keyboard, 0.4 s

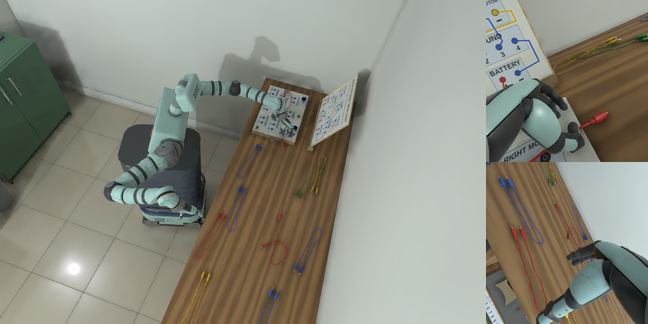R -149 1423 642, -2 99 -15, 100 1 -4, 81, tips 13 -10 103, 18 89 104, 3 90 105. L 353 1567 1253, -14 89 -43, -95 0 32, 13, tips 14 -21 91, 14 -57 91, 5 -36 62. Base. Camera 1615, 5 83 56, 100 -6 0

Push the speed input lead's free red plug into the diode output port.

L> a12 f19 s35
